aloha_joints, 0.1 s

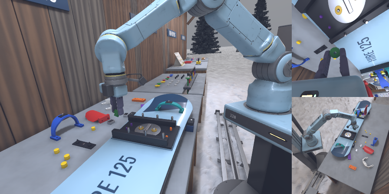R joints 4 48 3 73 -21 68 -48, 685 -21 148, 1 0 -100, -48 88 0, 24. Torso joints 569. Base. Camera 715 425 325, -25 -92 -30, -96 28 -7
[0.063, 0.832, 0.051, 1.283, -0.365, 1.189, -0.830, 0.34, 0.569, 0.000, 0.000, 0.000]

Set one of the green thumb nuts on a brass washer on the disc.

[0.111, 0.786, 0.128, 1.383, -0.407, 1.134, -1.057, 0.21, 0.569, 0.000, 0.000, 0.000]
